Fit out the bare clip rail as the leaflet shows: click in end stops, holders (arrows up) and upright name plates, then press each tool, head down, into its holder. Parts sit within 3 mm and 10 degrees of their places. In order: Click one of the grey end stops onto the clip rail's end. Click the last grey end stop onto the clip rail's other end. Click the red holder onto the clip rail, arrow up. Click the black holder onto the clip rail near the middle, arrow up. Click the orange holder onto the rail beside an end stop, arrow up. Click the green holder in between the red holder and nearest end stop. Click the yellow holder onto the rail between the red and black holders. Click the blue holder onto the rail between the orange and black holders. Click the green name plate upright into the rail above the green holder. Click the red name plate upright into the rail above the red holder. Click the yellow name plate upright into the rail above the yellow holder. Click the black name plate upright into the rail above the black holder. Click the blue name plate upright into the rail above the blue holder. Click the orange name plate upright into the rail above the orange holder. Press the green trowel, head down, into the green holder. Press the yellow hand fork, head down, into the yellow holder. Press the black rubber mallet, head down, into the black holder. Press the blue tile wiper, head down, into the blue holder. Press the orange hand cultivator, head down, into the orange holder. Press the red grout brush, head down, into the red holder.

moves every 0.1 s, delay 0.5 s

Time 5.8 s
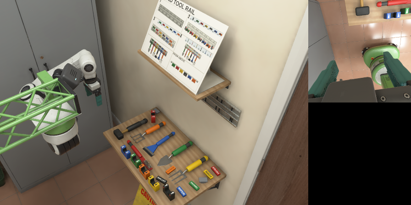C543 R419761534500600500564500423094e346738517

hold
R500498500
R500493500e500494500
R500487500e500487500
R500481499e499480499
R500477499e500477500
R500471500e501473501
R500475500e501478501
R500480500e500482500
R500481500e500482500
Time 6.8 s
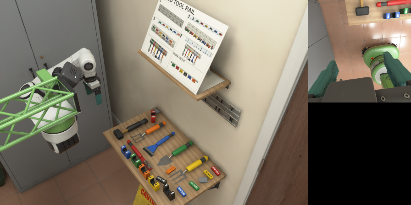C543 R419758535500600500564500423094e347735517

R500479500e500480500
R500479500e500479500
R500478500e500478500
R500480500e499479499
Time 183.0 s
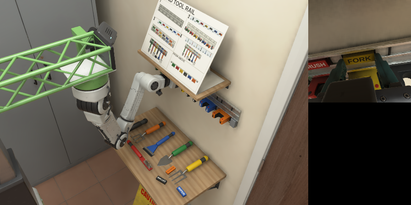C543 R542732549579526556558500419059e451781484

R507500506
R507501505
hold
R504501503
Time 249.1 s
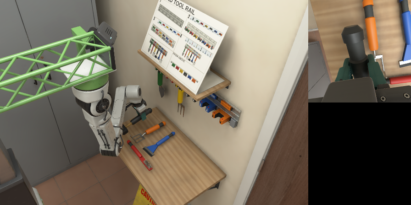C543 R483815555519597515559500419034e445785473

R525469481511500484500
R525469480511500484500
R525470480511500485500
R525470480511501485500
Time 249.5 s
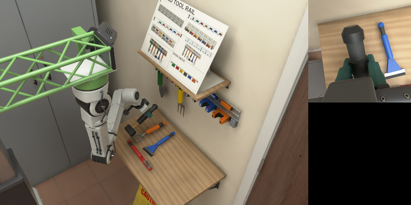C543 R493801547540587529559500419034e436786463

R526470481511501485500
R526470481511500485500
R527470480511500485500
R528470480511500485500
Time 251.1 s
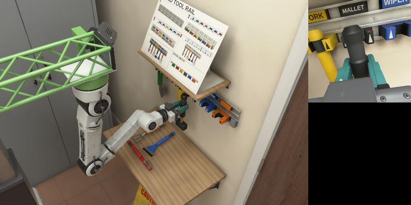C543 R542755520581500558558499419034e424784447

hold
R506500504500500501500
R512501508500501501500
R517500512
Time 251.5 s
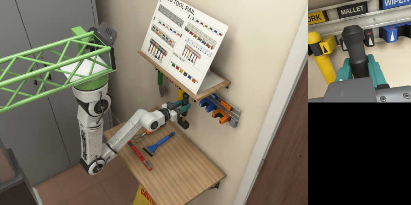C543 R543755521581500558558500419034e426784449

R518499513
R515498511
R510499507
R506499505
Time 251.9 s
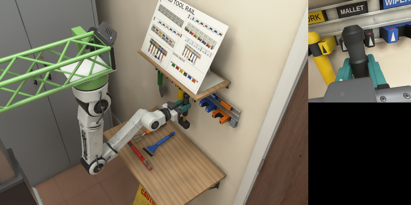C543 R546755523582500558558500418034e429785451

R505500504
R503500502
hold
R501499501
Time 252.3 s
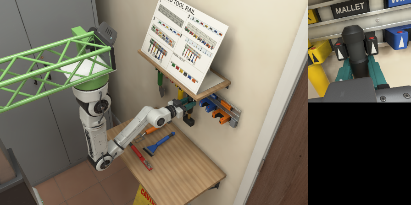C543 R552755527582500558558500418034e434785455

R499499500
hold
hold
R499500500500500500513
hold
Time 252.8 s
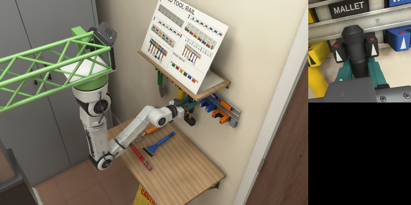C543 R553755527582500557557500418034e436786457

hold
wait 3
R499500499
R490500492
R480501485499500501500
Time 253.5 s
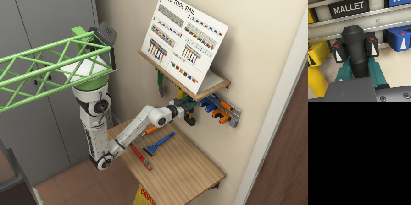C543 R553755528582500558558500418043e436786457

R471507482496500505500
R468515484492500509500
R471524492489500513500
R476531500488499514500
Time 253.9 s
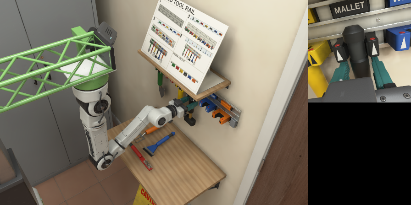C543 R552755527582500558558500418047e436786456

R481535505487499515500
R484535507487500515500
R487534508487500515500
R488534509487499515500
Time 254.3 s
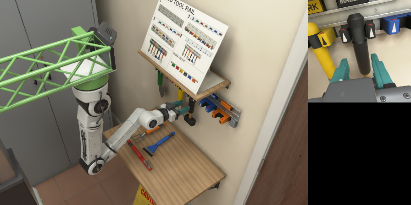C543 R540760521581512557557499418047e426784449

R490534509488499515500
R490533509488499515500
R490532509487499516500
R490532509487499516500
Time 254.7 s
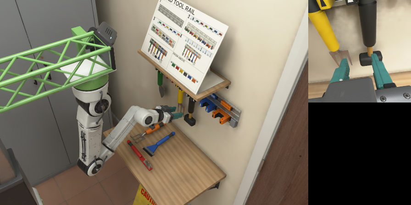C543 R532774523575539553558497419047e424784447

R491532509488499515500
R491532508488499515500
R491532508488499516500
R492532508488499516500
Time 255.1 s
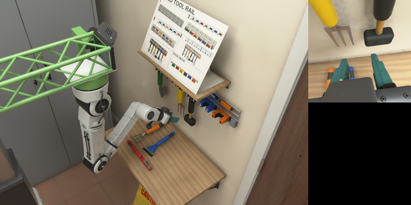C543 R528788527563563545560496420047e430785452

R492532508488499515500
R492533507488499515500
R492534506488499516500
R493534506488499516500
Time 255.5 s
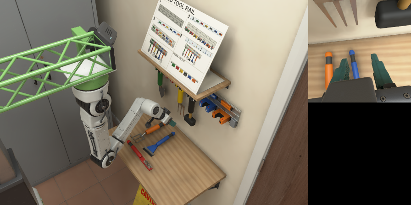C543 R524802530546582533562496422047e437786459

R493535506488498515500
R493536504489498515500
R495530502492499511500
R498521500495500507500
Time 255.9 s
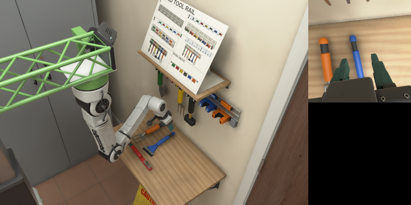C543 R521816534526595518564497423047e446785467

R499510500
hold
hold
R500507500500500500492
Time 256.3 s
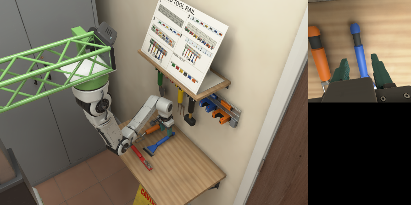C543 R518831536504600503566500425047e454783476

R501515499
R501520499500499499500
R500521500
R500517500
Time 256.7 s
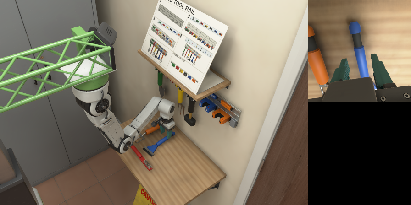C543 R518835536500600500566500425047e457782478

R500510500
hold
R500501500
hold
